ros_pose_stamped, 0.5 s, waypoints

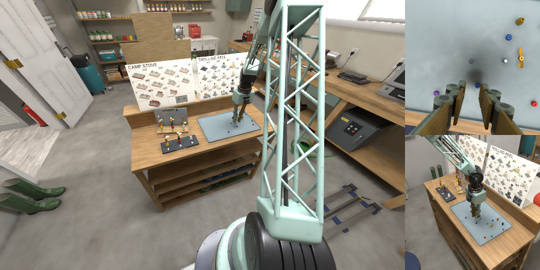R 748 -358 931, -1 2 -100, 0 -100 -2, 28. Camera 57 182 1583, 67 -24 -70, -34 -94 0
pose: {position: {x: 0.7480, y: -0.3579, z: 0.9312}, orientation: {x: -1.000, y: -0.001, z: 0.004, w: 0.009}}
gripper: {position: 0.0277}

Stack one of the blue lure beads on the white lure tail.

pose: {position: {x: 0.7497, y: -0.3692, z: 0.8968}, orientation: {x: -1.000, y: 0.001, z: 0.000, w: -0.002}}
